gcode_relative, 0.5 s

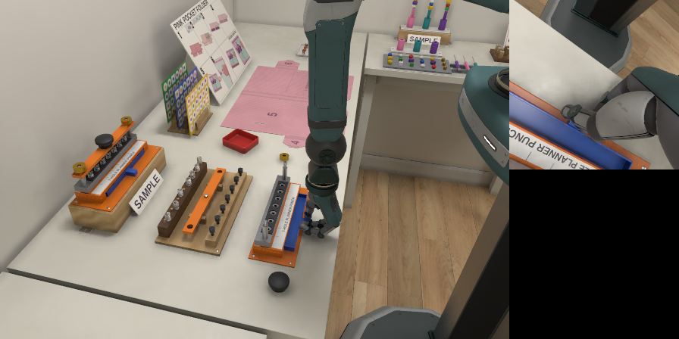R 409 -22 818, 56 -19 -81, -76 26 -59, 0, tips 47 48 119, 20 46 120, 5 44 114. Base. Camera 469 657 1486, 6 -79 -60, -100 -8 0

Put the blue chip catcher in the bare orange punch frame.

G91 G1 X12.0 Y-2.3 Z-0.1 A0.0 B-0.4 C0.0 S0.0
